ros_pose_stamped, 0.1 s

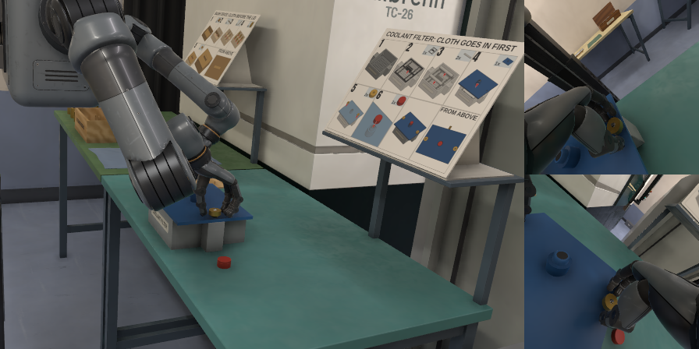R 411 -43 905, 0 -1 -100, 100 2 0, 39, tips 17 19 123, 26 75 124, 6 74 124, -15 73 121. L 410 187 902, 1 0 -100, 100 1 1, 40, tips 18 -18 123, 26 -76 125, 6 -73 125, -15 -72 121. Base. Camera -103 -1200 1366, 46 84 -28, 89 -45 10
right_pose: {position: {x: 0.4111, y: -0.0429, z: 0.9050}, orientation: {x: 0.699, y: 0.715, z: -0.003, w: 0.004}}
right_gripper: {position: 0.0392}
right_thumb: {thumb_x: 0.0170, thumb_y: 0.0187, thumb_z: 0.1231}
right_index: {index_x: 0.0261, index_y: 0.0745, index_z: 0.1243}
right_middle: {middle_x: 0.0056, middle_y: 0.0742, middle_z: 0.1242}
right_ring: {ring_x: -0.0149, ring_y: 0.0730, ring_z: 0.1212}
left_pose: {position: {x: 0.4095, y: 0.1874, z: 0.9025}, orientation: {x: 0.703, y: 0.711, z: 0.002, w: 0.002}}
left_gripper: {position: 0.0397}
left_thumb: {thumb_x: 0.0176, thumb_y: -0.0184, thumb_z: 0.1234}
left_index: {index_x: 0.0262, index_y: -0.0759, index_z: 0.1247}
left_middle: {middle_x: 0.0056, middle_y: -0.0733, middle_z: 0.1249}
left_ring: {ring_x: -0.0148, ring_y: -0.0723, ring_z: 0.1209}
base: {forward: 0.0000, left: 0.0000, turn_left: 0.000}

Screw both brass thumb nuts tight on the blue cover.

right_pose: {position: {x: 0.4103, y: -0.0431, z: 0.9049}, orientation: {x: 0.519, y: 0.855, z: -0.001, w: -0.001}}
right_gripper: {position: 0.0380}
right_thumb: {thumb_x: 0.0170, thumb_y: 0.0193, thumb_z: 0.1231}
right_index: {index_x: 0.0261, index_y: 0.0742, index_z: 0.1242}
right_middle: {middle_x: 0.0056, middle_y: 0.0745, middle_z: 0.1242}
right_ring: {ring_x: -0.0151, ring_y: 0.0736, ring_z: 0.1212}
left_pose: {position: {x: 0.4098, y: 0.1877, z: 0.9030}, orientation: {x: 0.521, y: 0.854, z: -0.002, w: 0.003}}
left_gripper: {position: 0.0388}
left_thumb: {thumb_x: 0.0168, thumb_y: -0.0191, thumb_z: 0.1234}
left_index: {index_x: 0.0260, index_y: -0.0740, index_z: 0.1247}
left_middle: {middle_x: 0.0056, middle_y: -0.0730, middle_z: 0.1249}
left_ring: {ring_x: -0.0151, ring_y: -0.0739, ring_z: 0.1209}
base: {forward: 0.0000, left: 0.0000, turn_left: 0.001}
